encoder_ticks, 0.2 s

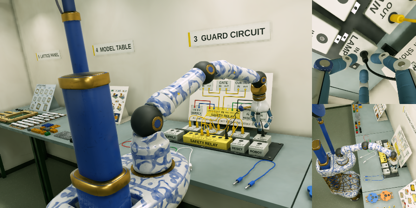R joints 8 65 -22 49 27 63 -33, 702 -178 846, 15 2 -99, 98 9 15, 29, tips 0 -22 146, 19 11 146, -20 11 146. Torso joints 499. Base. Camera -563 -576 1322, 74 63 -24, 62 -78 -12
2137,2783,1793,2601,2352,2759,1672,29,0,-22,146,19,11,146,-20,11,146,499,0,0,2048

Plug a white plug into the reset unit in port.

2097,2725,1766,2678,2346,2787,1642,30,0,-22,146,20,12,146,-20,11,147,499,0,0,2048
